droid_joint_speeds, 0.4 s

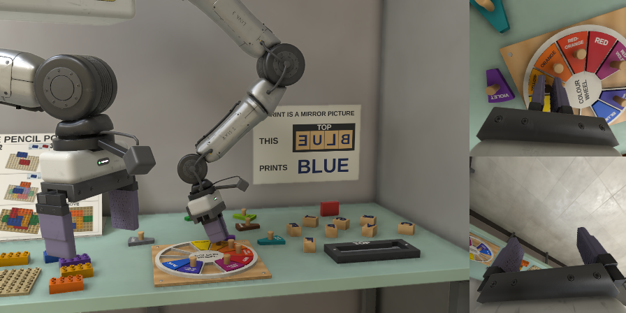R joints 50 21 -72 74 -125 78 22, 550 -104 233, 2 6 -100, 45 -89 -5, 94. L joints 27 47 -123 100 -9 -67 -23, 126 324 42, 28 24 -93, 65 -76 0, 13. Torso joints 601. Base. Camera 1134 -282 413, -83 54 -15, 54 84 -1

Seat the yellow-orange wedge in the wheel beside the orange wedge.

[0.00, 0.00, 0.00, 0.00, 0.00, 0.00, 0.00, 0.00, 0.00, 0.00, 0.00, 0.00, 0.00, 0.00, 0.00, 0.74, 0.000, 0.000, 0.000, 0.000]
